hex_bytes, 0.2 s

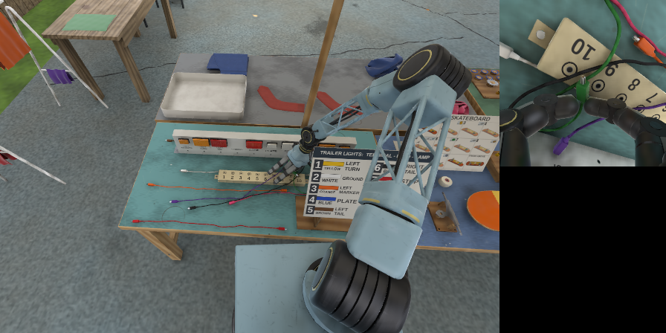R 216 1022 647, -19 98 -4, -86 -18 -47, 5, tips 0 -17 159, 30 124 157, 0 11 161, -30 121 160. Base. Head -2 57. Camera 1908, 0 83 55, 100 0 0

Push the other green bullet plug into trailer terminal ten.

800800800800800800FFF80083C7E98007BF84180079A7D28007B083F800800800800800
